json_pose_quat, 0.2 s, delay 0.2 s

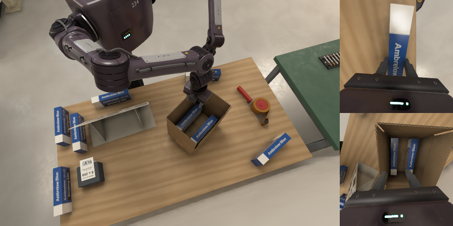R 499 9 331, 0 0 -100, 99 14 0, 56. L 339 331 86, 0 0 -100, -73 69 0, 43. Base. Camera 673 -324 1069, -28 26 -92, 73 68 -3
{"right": {"position": [0.499, 0.009, 0.331], "rotation": [0.000, 0.654, 0.756, -0.001], "gripper": 0.056}, "left": {"position": [0.339, 0.331, 0.086], "rotation": [0.001, -0.396, 0.918, 0.001], "gripper": 0.043}, "base": [0.000, 0.000, 0.000]}

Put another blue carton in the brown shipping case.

{"right": {"position": [0.501, -0.020, 0.341], "rotation": [0.028, 0.654, 0.756, 0.011]}, "left": {"position": [0.340, 0.331, 0.117], "gripper": 0.030}}
